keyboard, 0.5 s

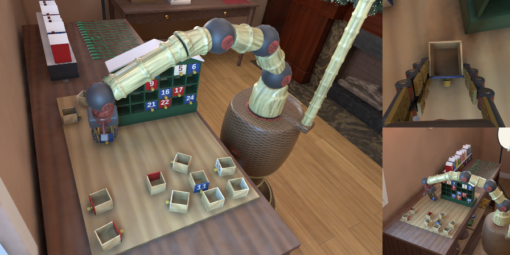R -244 729 768, -12 91 40, 95 0 30, 49. Camera 778, 7 65 76, 99 -11 0

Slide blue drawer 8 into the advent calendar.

> d46 r69 w9 i3 q5 j1 x6
